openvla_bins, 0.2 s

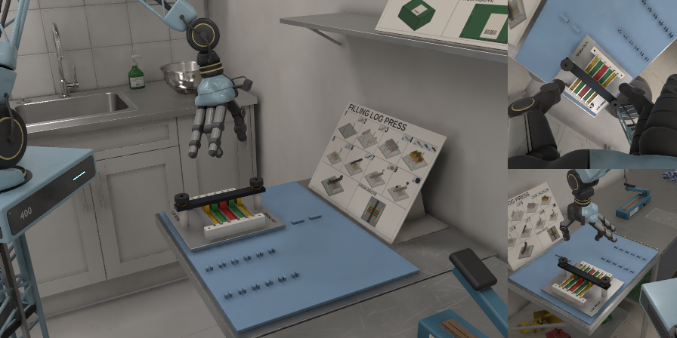R -63 -73 1358, 23 93 28, -46 36 -81, 99, tips 0 -62 176, 30 125 157, 0 60 178, -30 125 157. Camera 1489, -4 -93 -37

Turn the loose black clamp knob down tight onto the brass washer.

127 128 127 128 127 127 167 128 128 128 128 128 128 128 128 128 128 128 128
